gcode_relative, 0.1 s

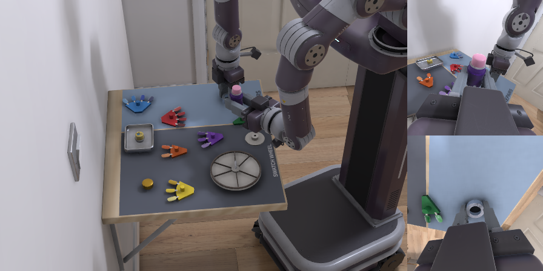R 333 -153 15, -1 0 -100, 12 -99 0, 36. L 389 -10 134, 27 -95 -14, -96 -27 0, 33. Base. Camera 990 1103 1244, -30 -65 -70, -90 44 -3

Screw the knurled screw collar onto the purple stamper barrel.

T1 G91 G1 X0.3 Y-0.5 Z0.6 A0.0 B0.0 C0.0 S26.0
T2 G91 G1 X0.0 Y0.0 Z0.0 A0.0 B0.0 C0.0 S0.0
